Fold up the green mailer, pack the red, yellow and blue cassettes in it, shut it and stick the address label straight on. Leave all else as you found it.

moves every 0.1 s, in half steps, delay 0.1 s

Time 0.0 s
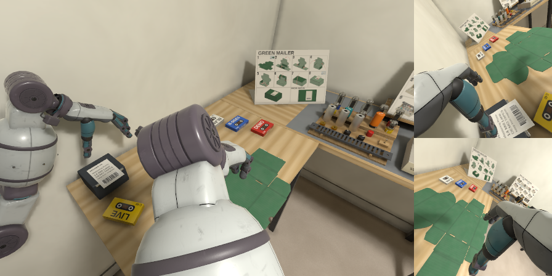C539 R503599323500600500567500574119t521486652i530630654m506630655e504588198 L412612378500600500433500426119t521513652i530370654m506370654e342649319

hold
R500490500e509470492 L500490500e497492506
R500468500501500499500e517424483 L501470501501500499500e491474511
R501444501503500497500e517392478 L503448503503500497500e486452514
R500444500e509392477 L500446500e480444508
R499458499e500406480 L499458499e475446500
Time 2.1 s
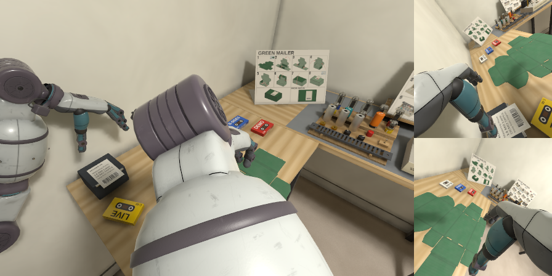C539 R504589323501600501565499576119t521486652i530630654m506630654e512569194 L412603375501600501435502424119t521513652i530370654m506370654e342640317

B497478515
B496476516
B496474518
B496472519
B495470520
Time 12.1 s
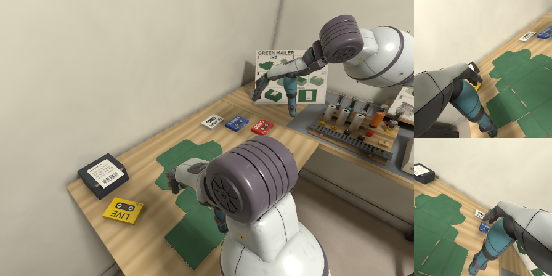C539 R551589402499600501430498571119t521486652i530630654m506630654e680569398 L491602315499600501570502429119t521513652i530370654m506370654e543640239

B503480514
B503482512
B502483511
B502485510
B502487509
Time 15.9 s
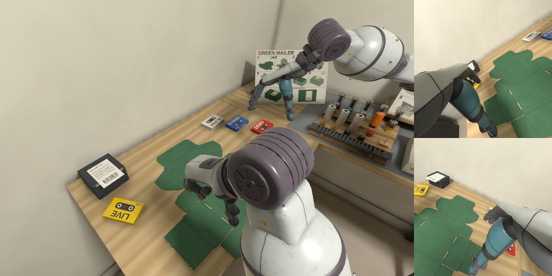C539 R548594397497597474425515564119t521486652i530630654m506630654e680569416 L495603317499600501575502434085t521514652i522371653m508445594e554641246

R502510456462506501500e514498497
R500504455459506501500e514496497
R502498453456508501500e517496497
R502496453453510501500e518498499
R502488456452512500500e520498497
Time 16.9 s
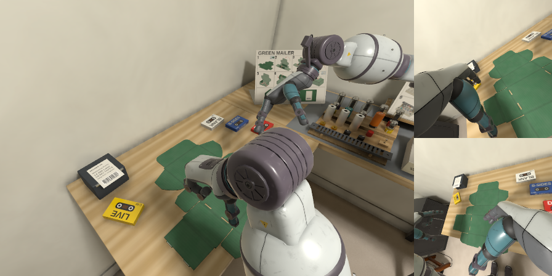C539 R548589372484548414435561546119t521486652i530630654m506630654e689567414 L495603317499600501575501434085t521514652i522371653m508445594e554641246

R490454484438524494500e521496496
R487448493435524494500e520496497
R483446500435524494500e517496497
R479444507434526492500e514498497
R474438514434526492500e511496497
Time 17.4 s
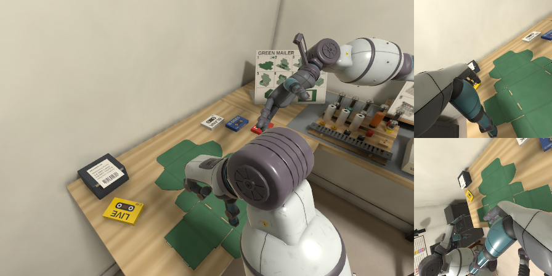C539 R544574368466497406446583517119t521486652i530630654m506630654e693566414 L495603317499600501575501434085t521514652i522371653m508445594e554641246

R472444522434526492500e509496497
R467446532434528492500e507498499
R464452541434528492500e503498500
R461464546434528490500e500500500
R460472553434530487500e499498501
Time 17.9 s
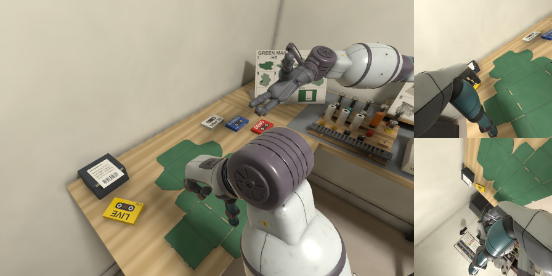C539 R535557376444451434452585478119t521486652i530630654m506630654e695565413 L495603317499600501575501434085t521514652i522371653m508445594e554641246

R461488561434532484500e499500501
R464504566435532483500e499502501
R467518569435530480500e497500500
R470534569437530475500e497498500
R475550566438530471500e497498500
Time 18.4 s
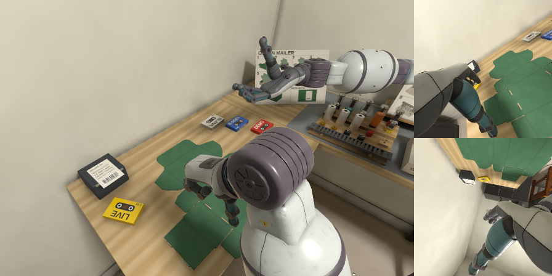C539 R524554395424436487452568445119t521486652i530630654m506630654e694565414 L495602317499600501575502434085t521514652i522371653m508445594e554641247

R481564561438528468500e499500501
R487578555439528467500e497498503
R493586549441526466500
R498592541442526464500
R503596534441524463500
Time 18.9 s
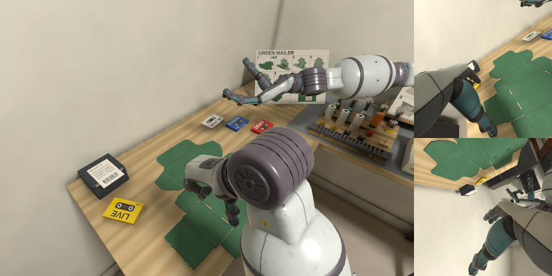C539 R519573413413466536451545425119t521486652i530630654m506630654e693565414 L495602317499600501575502434085t521514652i522371653m508445594e554641246

R507594527441524463500e490494504
R510588521444522463500e487496504
R511586511444522463500
R510576507444520466500
R510564501444520466500
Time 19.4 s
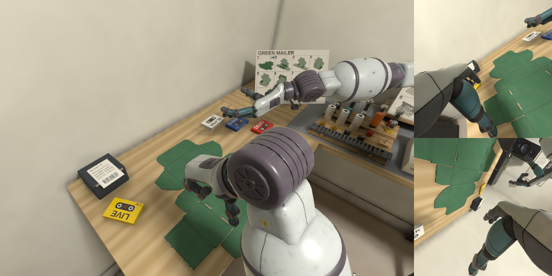C539 R522600420421520558445520419119t521486652i530630654m506630654e691565415 L495602317499600501575502434085t521514652i522371653m508445594e554640246

R509552497445520467500
R510544490447520468500
R510536487451518470500
R509528483452516471500
R507520479454516473500
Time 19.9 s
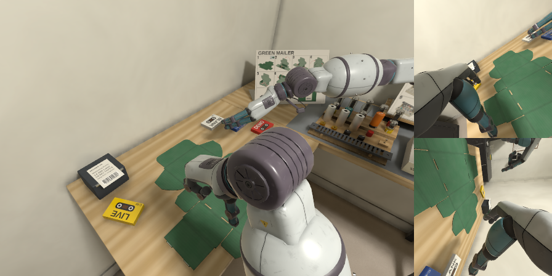C539 R526615419444566549433499425119t521486652i530630654m506630654e684563417 L495602317499600501575502434085t521514652i522371653m508445594e554640246

R507512476458516474500
R507506473459512476500
R507502473462510478500e477494505
R506496475466510480500e479490507
R506494475469508480500e480490506
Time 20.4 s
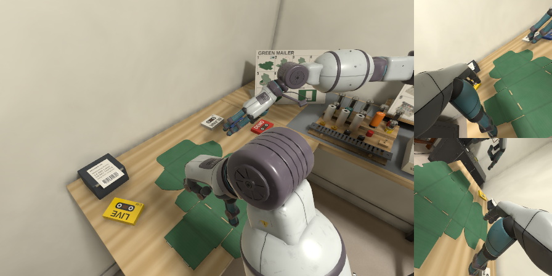C539 R529619411466591524423488437119t521486652i530630654m506630654e678562418 L495602317499600501575502434085t521514652i522371653m508445594e554641246

R506494475472506483500
R506490477476506484500
R507494479479506484500
R506490483482504487500
R503490486485502490500e490492504
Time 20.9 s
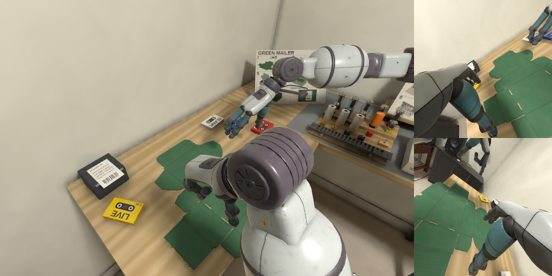C539 R531618404482598503417486446119t521486652i530630654m506630654e674561419 L495603317499600501575502434085t521514652i522371653m508445594e554640246

R503492489487502493500
R501494490492502494500
R501498493494500497500
hold
R500500500
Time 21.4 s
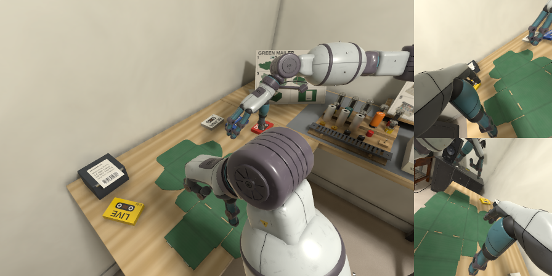C539 R532616400488599493416486448119t521486652i530630654m506630654e672560420 L495602317499600501575502434085t521514652i522371653m508445594e553641247

hold
hold
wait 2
Ri499500500m500494500
Ri496500500m500465495
Ri494500499m501435471
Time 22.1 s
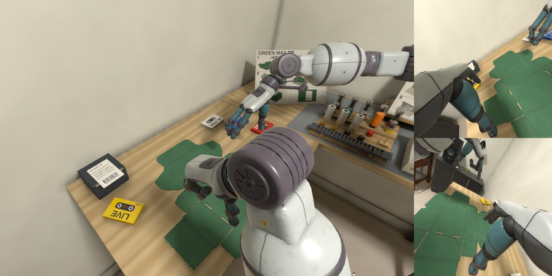C539 R532616400488599493416486448119t521486652i529630654m506627654e672560420 L495602317499600501575502434085t521514652i522371653m508445594e554641247

Ri493500499m502436449
Rm503461446
Rm502487466
hold
Rm500499496
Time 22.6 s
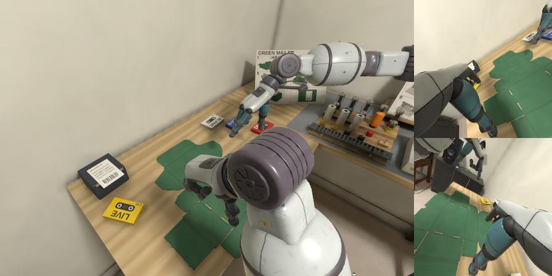C539 R532616400488599493416486448086t521486652i522630653m508555595e672560420 L495602317499600501575502434085t521514652i522371653m508445594e554641247

hold
hold
R499508501t500501500i500495502 L493510510501514501500i499505501e485498473
R499514501t500504501i500489502 L484518518503528500500t500496501i499511502e464494446
R497520503t500507501i500486502 L479526521503534500500t500493502i500514502e452490435
R496520501t500509501i500486500 L479526524506536500500t500490501i500513501e454488436
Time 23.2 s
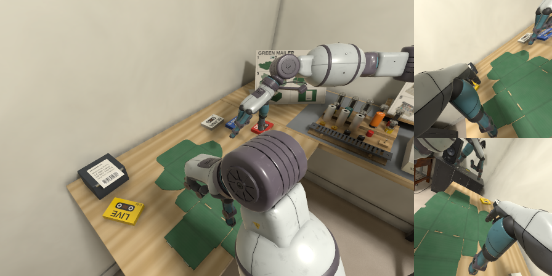C539 R532617400488599493416486448082t522488652i522625654m508555593e672560420 L494604319498600502569502428082t522513652i521376654m508445593e550640241

R496526504t500511501i500489500 L481526524506538500500t500489500i500512500e466492452
R496526504500502500500t500511500i500490500 L481524524506538500500t500489500i500511500
R494530506t500511500i500490495 L481524524506536500500t499490500i500511494
R493532504t500511500i501489489 L480524525506536500500t500490500i502511489
R493534504t500509498i500495493 L480524522506536500500t500490499i500505493
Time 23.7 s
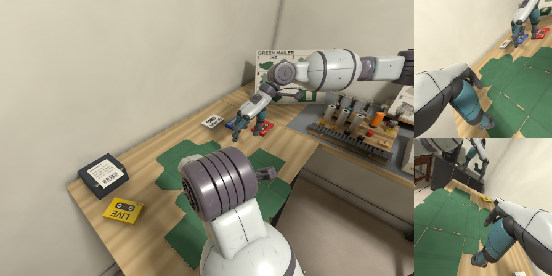C539 R531624401488599493415486449056t522504653i522604654m508555593e670563419 L489611326499600505542505409056t521497653i521396654m508445593e541637231

R491532503t500510492i501496492 L479524521506538500500t500490493i501503492
R489532503t501510488i500499497 L480524522506538500500t501490487
R489532503t501507499i501494497m500500499 L480524522504536501500t502494496i501503498m500500499
R487534504t500497503i500500498m500499500 L481524524504536501500t500493503i501508497m500500496e479488507
R487530504t500500497 L481524524506536500500t500501501i500500499m500500499
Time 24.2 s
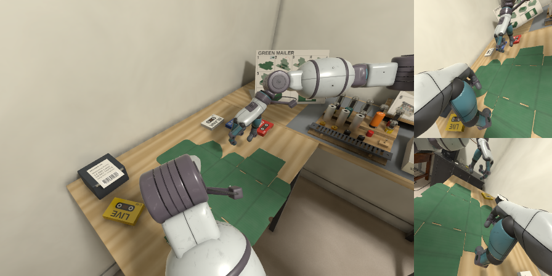C539 R528633402488599493415486449036t523519645i523596643m508555593e667568418 L484617332501600508510508401036t523481644i523404642m508445593e534634229

R487528501t500504495i500499500m500500499 L480524525506536500500t500499494i500498500m500500501
R489528503t500511494i501493500m500500496e484506498 L480526522504536501500t500498496i500500501m500501500
R490526501t500501495i500501500m500501500 L479524524504536501500t500492498i501507499m500500496
R491522503t499500499i500500499m500500501 L480530525504534501500t500493500i501508498
R493520501t500501500i500498498m500500498 L479544532503532500500t500503497i499495500m500500502
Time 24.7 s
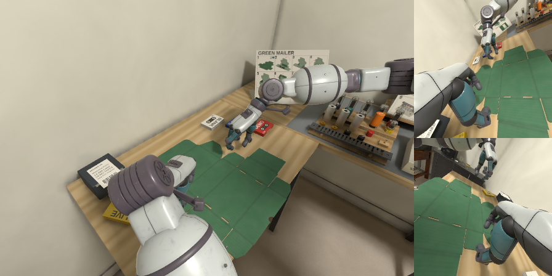C539 R525640403488599493415486449028t523525642i524591642m508554591e663570417 L479623338504599511476512404030t523477644i524408641m508446591e527630233

R493516501t500497499i500502500m500500501 L480562537503528500500t500506496i499492501
R494512503 L483574539503518500500e497496528
R496510501 L487578535501508501500e510504524
R497508500 L493562524
R497504500500500500500 L496538516
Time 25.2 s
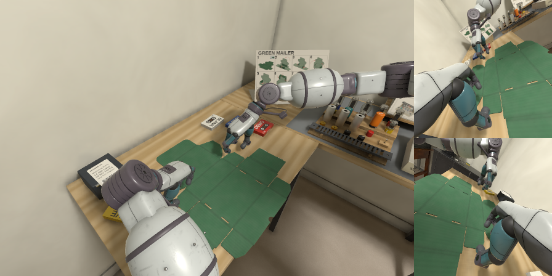C539 R524644403488599493415486449035t523520640i523595641m508554593e661573416 L474640347507599512457514411034t523480640i523404641m508446593e524627239

R499502499 L499520507
hold
R500500500
hold
hold
Le478488477
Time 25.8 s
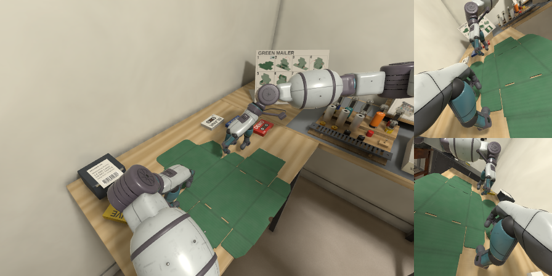C539 R523645403488599493415486449035t523520640i523596641m508554593e661573416 L474645349506599513457514411035t523480640i523404641m508446593e525627240

Le455474454
L500498500e444464443
Le442460444
Le442456447
L500500500e445454453
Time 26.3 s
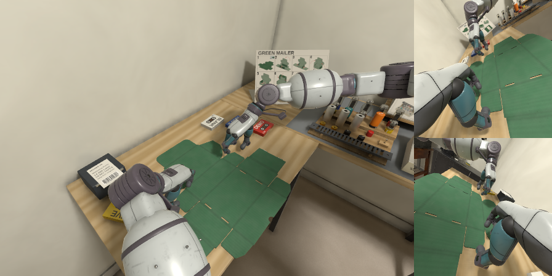C539 R523645403488599493415486449035t523520640i523596641m508554593e661573416 L474645349505599512457513411035t523480640i523404641m508446593e515621230

Le447450457
Le449446460
L500500500e451444464
L501500499501502499500e452442469
L501500499e454442473
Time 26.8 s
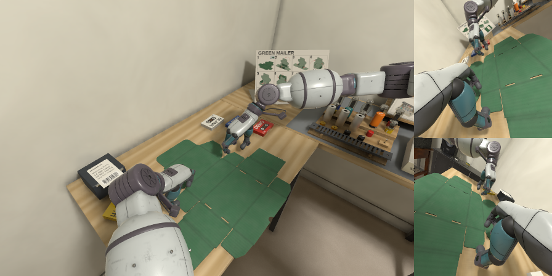C539 R523645403488599493415486449035t523520640i523596641m508554593e661573416 L473645349505599512457513410035t523480640i523404641m508446593e501608220

L500498500e455440477
Le459440481
L500500500e462440484
Le463440488
Le466442491
